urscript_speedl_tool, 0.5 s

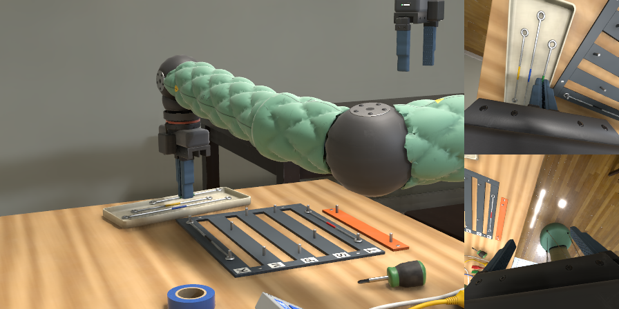R 342 134 1417, 0 100 0, 58 0 81, 110. L -93 359 1354, 1 100 0, 54 0 -84, 3. Camera 1262, 0 21 98, 100 2 0

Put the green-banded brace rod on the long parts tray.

speedl(in_tool([0.000, 0.000, 0.000, 0.00, 0.00, 0.00]), a=5) # right
rq_move(0) # right
speedl(in_tool([-0.004, -0.003, 0.019, 0.00, 0.00, 0.00]), a=5) # left
rq_move(255) # left
